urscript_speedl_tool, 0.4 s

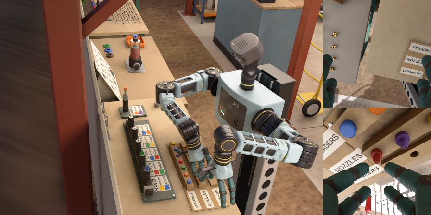R 234 1117 1246, 39 91 -18, 43 0 90, 19, tips 19 -18 131, 19 17 131, -19 17 131, -19 -17 131. L 235 950 976, 0 100 0, -45 0 89, 112, tips 19 66 131, 19 -66 131, -19 -66 131, -19 66 131. Base. Camera 2076, 2 54 84, 100 -5 0

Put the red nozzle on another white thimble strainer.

speedl(in_tool([0.010, 0.000, 0.034, 0.00, 0.00, 0.00]), a=5) # right
rq_move(212) # right
set_thumb([0.000, 0.000, 0.000]) # right
set_index([0.000, 0.000, 0.000]) # right
set_middle([0.000, 0.000, 0.000]) # right
set_ring([0.000, 0.000, 0.000]) # right
speedl(in_tool([0.000, 0.000, 0.000, 0.00, 0.00, 0.00]), a=5) # left
rq_move(0) # left
set_thumb([0.000, 0.000, 0.000]) # left
set_index([0.000, 0.000, 0.000]) # left
set_middle([0.000, 0.000, 0.000]) # left
set_ring([0.000, 0.000, 0.000]) # left
set_base([0.000, 0.000, 0.000])
